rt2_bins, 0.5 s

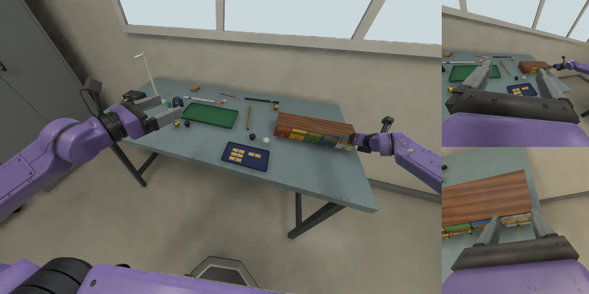R 693 -543 93, 77 -16 -62, -20 -98 0, 64. L 470 204 349, 81 -59 -7, -58 -81 5, 94. Base. Camera 128 10 572, 68 8 -73, 12 -99 0

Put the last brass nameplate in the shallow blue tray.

0 130 128 124 128 128 128 81 128 128 128 128 128 128 0 128 128 128
